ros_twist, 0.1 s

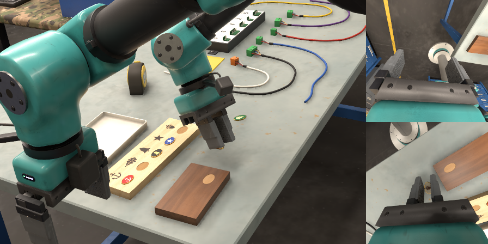R 620 34 881, -47 18 -86, 33 94 2, 17. L 630 419 1004, 0 0 -100, 0 -100 0, 94. Camera 198 801 1452, 47 -72 -52, -86 -50 -9

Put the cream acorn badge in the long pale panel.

right_twist: {linear: {x: 0.109, y: -0.070, z: 0.010}, angular: {x: 0.01, y: -0.04, z: 1.97}}
right_gripper: {position: 0.014}
left_twist: {linear: {x: 0.000, y: 0.000, z: 0.000}, angular: {x: 0.00, y: 0.00, z: 0.00}}
left_gripper: {position: 0.094}
